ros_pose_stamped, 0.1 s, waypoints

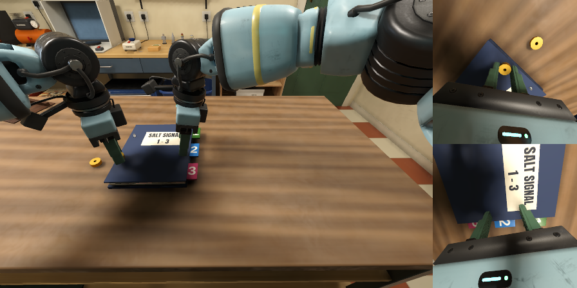R 599 4 41, 2 21 -98, 100 -4 1, 60. L 569 157 53, -1 0 -100, 93 37 -1, 25. Base. Head -11 41. Camera 237 -16 341, 74 -14 -66, -19 -98 0
right_pose: {position: {x: 0.5986, y: 0.0037, z: 0.0410}, orientation: {x: -0.716, y: -0.690, z: -0.081, w: 0.071}}
right_gripper: {position: 0.0597}
left_pose: {position: {x: 0.5692, y: 0.1571, z: 0.0531}, orientation: {x: -0.563, y: -0.826, z: 0.001, w: 0.003}}
left_gripper: {position: 0.0248}
base: {forward: 0.0000, left: 0.0000, turn_left: 0.000}
head: {pan: -0.191, tilt: 0.716}

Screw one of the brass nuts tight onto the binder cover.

right_pose: {position: {x: 0.5986, y: 0.0040, z: 0.0391}, orientation: {x: -0.715, y: -0.691, z: -0.082, w: 0.070}}
left_pose: {position: {x: 0.5693, y: 0.1570, z: 0.0479}, orientation: {x: -0.567, y: -0.824, z: -0.001, w: -0.001}}
left_gripper: {position: 0.0118}
base: {forward: 0.0003, left: 0.0003, turn_left: 0.000}
head: {pan: -0.188, tilt: 0.715}
